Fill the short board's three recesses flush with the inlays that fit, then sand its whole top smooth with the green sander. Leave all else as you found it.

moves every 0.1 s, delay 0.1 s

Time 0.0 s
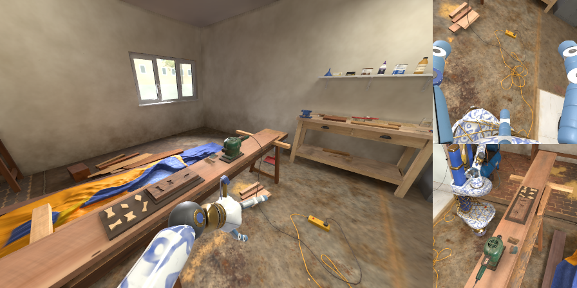C523 R516594338559553560568506427142t500418647i571541647m429541647e455568223 E451523

hold
B502496500
B508487500
B516474500
B524462500
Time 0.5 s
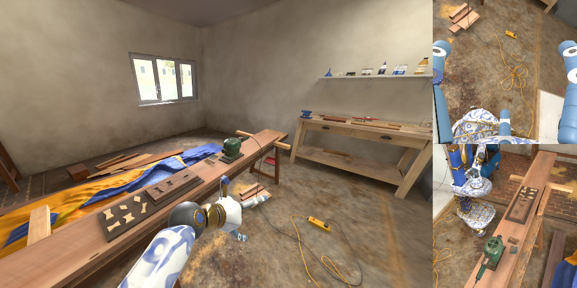C523 R516594339559553560568506427142t500418647i571541647m429541647e455568222 E451523

B529453501
B531449501
B531449501
B529454500
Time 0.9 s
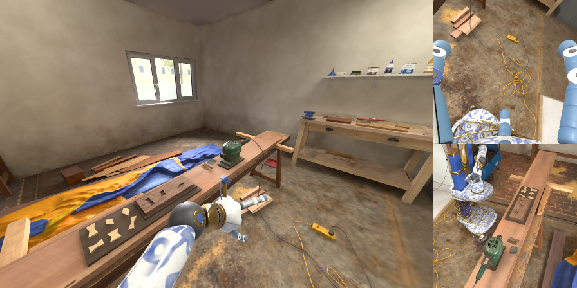C523 R516594338559553560568506427142t500418647i571541647m429541647e455568220 E451523

B524461500
B517472500
B509485500
hold
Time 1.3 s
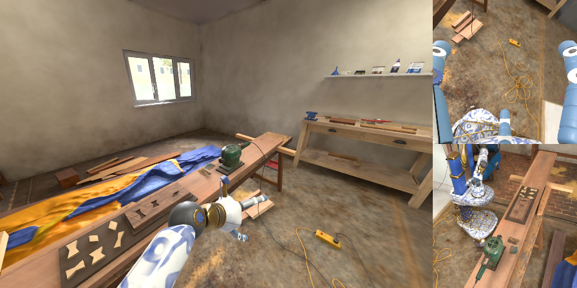C523 R516594338559553560568506427142t500418647i571541647m429541647e455568222 E451523

hold
hold
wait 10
R499499501t500503500i497498500m503499500
R497499502t500509500i493496500m507496500
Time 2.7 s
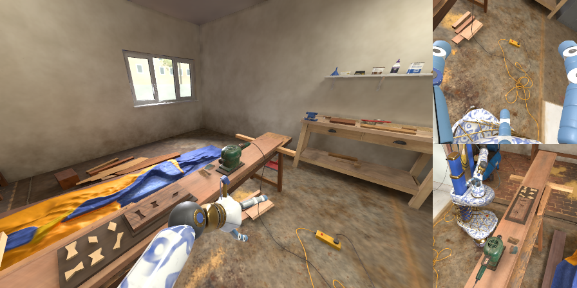C523 R516594338559553560568506427142t500418647i571541647m429541647e455568223 E451523

Rt500512500i490494500m510494500
R499500501t500510500i491495500m509494500
Rt500507500i491495500m509495500
Rt500506500i491495500m509495500
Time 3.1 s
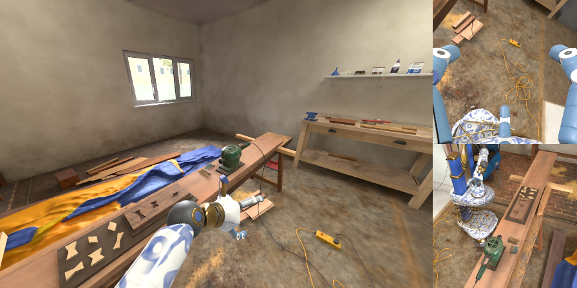C523 R515594339560553560568506427123t500430647i560535647m440535647e455567223 E451523

Rt500505500i491495500m509495500
Rt500506500i491495500m509495500
R500500501t500507500i491495500m509495500
R498503504500501501500t500508500i491495500m509495500
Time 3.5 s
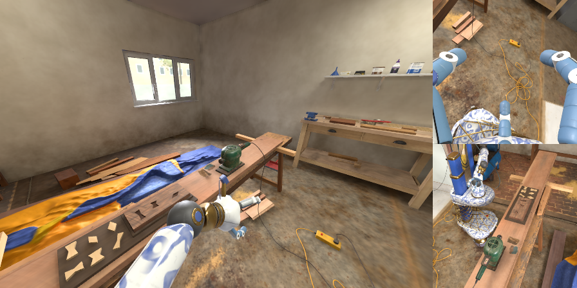C523 R515594339559553560568506427102t500438647i550529647m450529647e455567223 E451523

R496508508500501503500t500508500i490494499m510494499e503491507
R493514513500502504500t500508500i490494495m510494495e507486511
R489520518500502506500t500508500i490494491m510494491e509481516
R482527521499502508500t500508499i489494487m511494487e513476521
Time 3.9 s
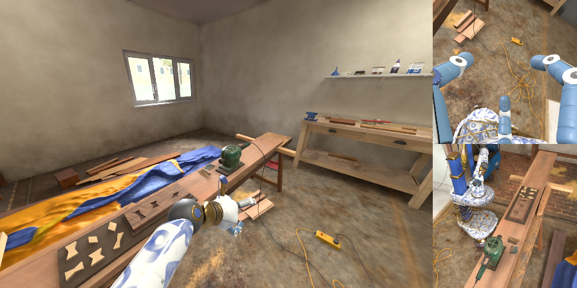C523 R513597342559555559567509426077t500448647i538522645m462522645e456564226 E451523

R473532520494499510500t500510494i491495490m509495490e521472523
R460535513486493510500t500511491i497498495m503498495e532470523
R446532501475484508500t500512488i498499499m502499499e544469523
R436523491468474506500t500511493i497498499m503498499e550470525
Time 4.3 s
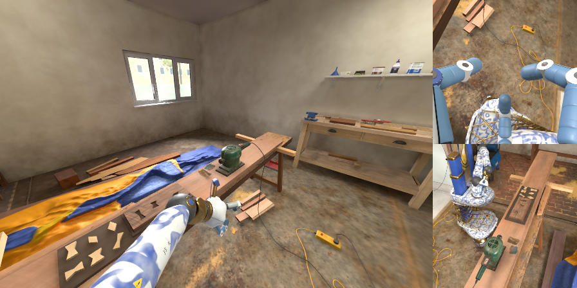C523 R502610350550567554567510426051t500460642i526515633m474515633e464553236 E451523

R433509490470467505500t500510499i489494495m511494495e551474528
R434495499477463506500t500496504i499500500m501500500e547478533
R436485509484461507500t500497499i503501501m497501501e540482538
R437481514488460507500t500500495m495503502e532486542
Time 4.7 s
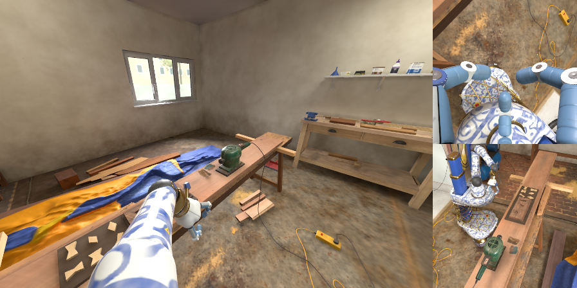C523 R474616347525588539591491461035t500471637i520512630m480512630e484542247 E451523

R436482514491461506500t500503496i497498498m503498498e523489545
R436485512492461504500t500498500i501501500m499501500e513492546
R437488508493462503500t500499500i499500500m501499500e502496545
R439492505494464502500t500501499i503502501m497502501e494499542
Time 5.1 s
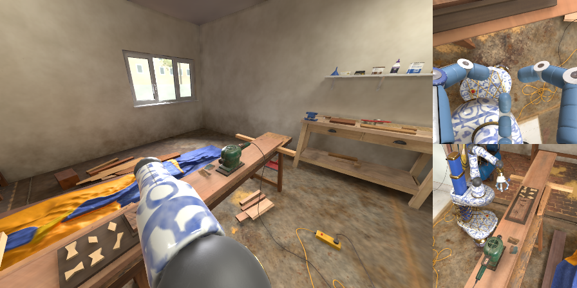C523 R447609352499595532599495516039t500469634i523513631m477513631e493538266 E451523

R441496501496466501500m498501501
R443500498497468500500
R447502495498471499500t500501500e478504526
R452503492499473499500e475505520
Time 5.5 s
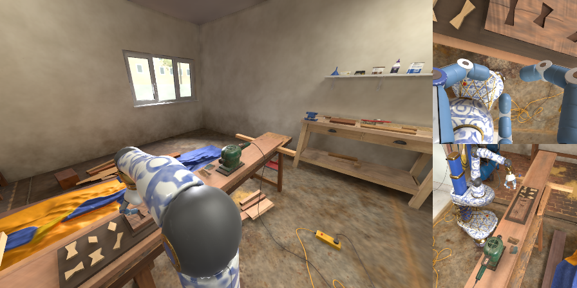C523 R422607352486597521580498560043t500470633i525515632m475514632e488538282 E451523

R456504490500476499500e476506513
R464504491501480499500e479506510
R471503491501484499500e482505506
R479502492501488499500e486504503
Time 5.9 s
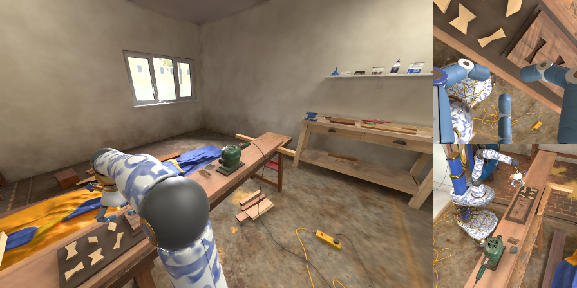C523 R403609348483597515554497584043t500471633i526515632m475515633e478540289 E451523

R486502495500493499500
R494502497500497500500
R499500499
R501499500
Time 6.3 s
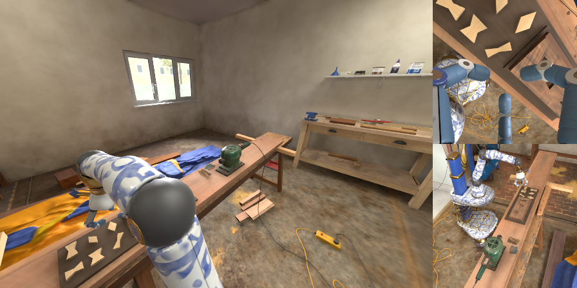C523 R397610345483598513544496590043t500471633i526515632m475515633e474542290 E451523

R500499501500500500500
hold
R494505500499500499500
R483516501498500496500
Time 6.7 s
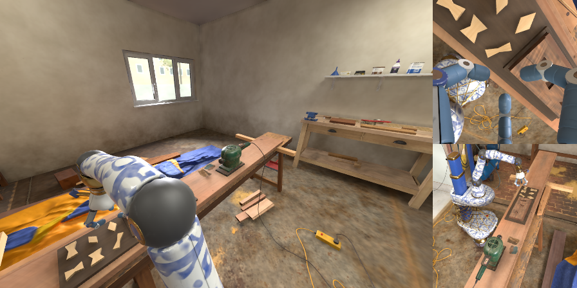C523 R396610345483598513544496590043t500471633i526515632m475515633e474542290 E451523

R470528503497500493500
R459536504495500491500
R453541503494500491500
R452543503495500491500
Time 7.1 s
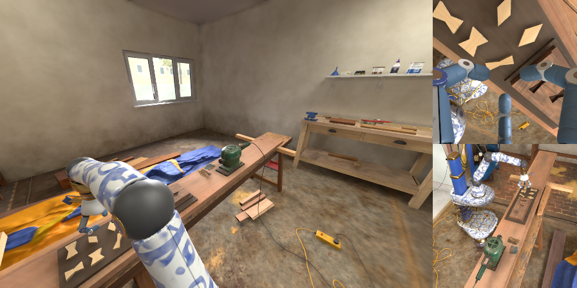C523 R386620346492599508543496590043t500471633i526515632m475515633e459549298 E451523

R459537503496499492500
R468528502496499494500
R480518501498500496500
R491508500
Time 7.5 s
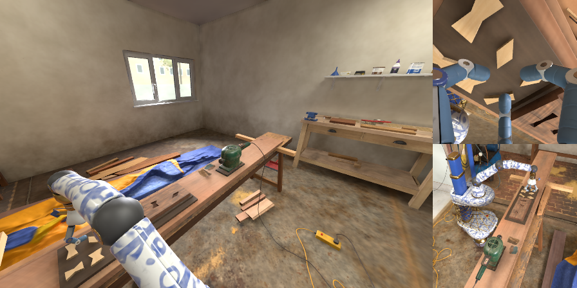C523 R369635347504600501543497590043t500471633i526515632m475515633e438570308 E451523

R498501500
R501499501500500501500
hold
R500499500
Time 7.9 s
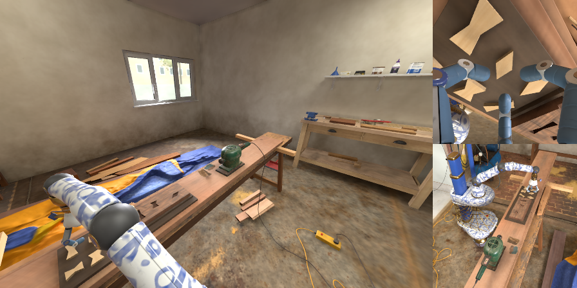C523 R367637347506600501543497590043t500471633i526515632m475515633e435574308 E451523

hold
R500501500t500503500i498499501m502499500
R504507500t500502499i498499499m502499499
R507512499500501500500t500504498i496498498m505497498
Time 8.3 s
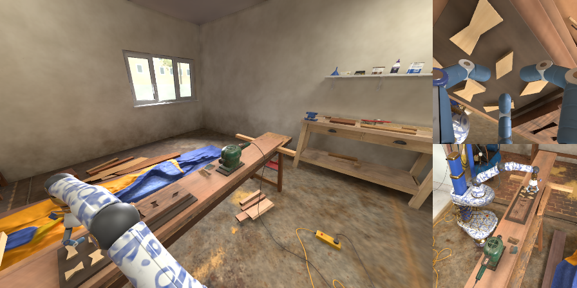C523 R367638347505600501543497590041t500472633i525514633m475514633e435574308 E451523

R506513499t500500499i499500500m501500500
R503512499t500502499i497498499m503499499
R501511500t500500501i500500501m499500501
R500510500i499499500m501499500
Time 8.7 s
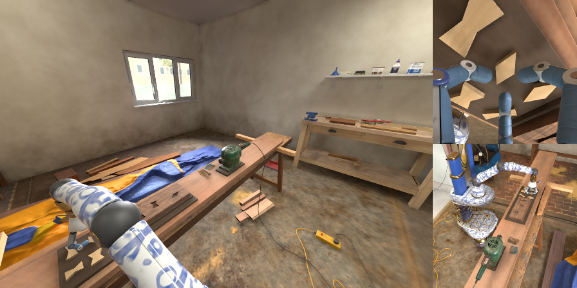C523 R369643347505600500543497590035t500474631i522513631m478513632e437572308 E451523

R500507500i501500501m499500501
hold
hold
Rt500503500i498499500m502499500
Rt500505500i496498500m504498500
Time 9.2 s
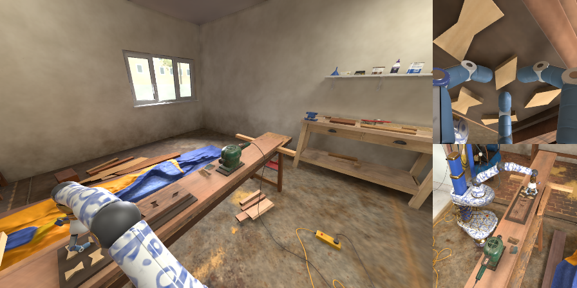C523 R369646347505600501543497590036t500474632i523513632m478513632e436572308 E451523

hold
Rt500504500i496498500m504498500
Rt500498500i499500500m501500500
Rt500500499i497498498m502499498
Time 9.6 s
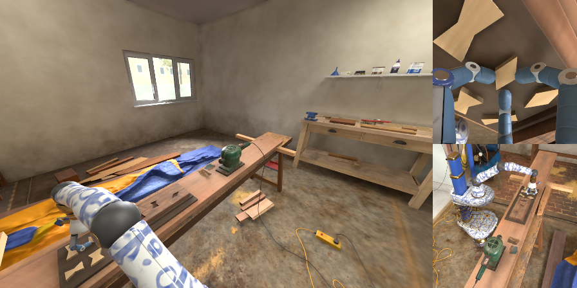C523 R369646347505600501543497590028t500478633i520512633m482511632e436572308 E451523

Rt500501498i496497497m503498498
Rt500503499i496497498m503498498
hold
hold
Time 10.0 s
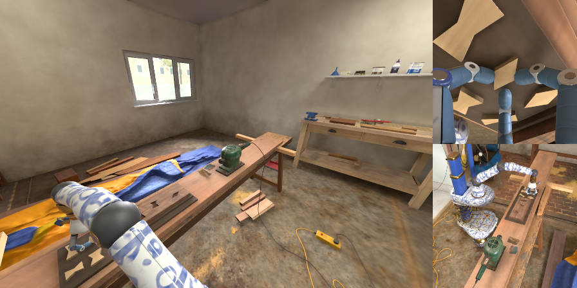C523 R369646347505600501543497590025t500477632i518512632m484509631e436572308 E451523

hold
R500488500
R500475501
R502467502500499500500
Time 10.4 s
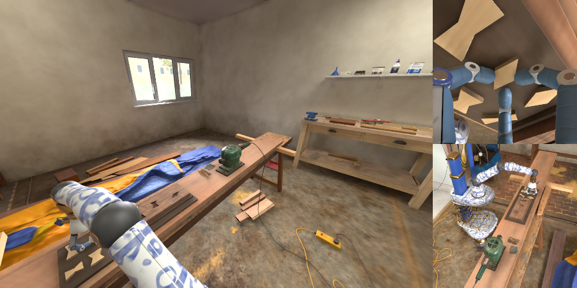C523 R369644347505600501543497590024t500478633i517512632m485509630e437572308 E451523

R505468505500497500500
R516476515500489500500
R527486527499481500500
R537495537499474500500
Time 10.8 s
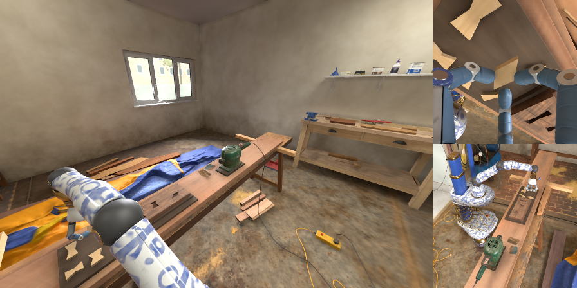C523 R372632350505600501537497593024t500478633i517512632m485509630e439569309 E451523

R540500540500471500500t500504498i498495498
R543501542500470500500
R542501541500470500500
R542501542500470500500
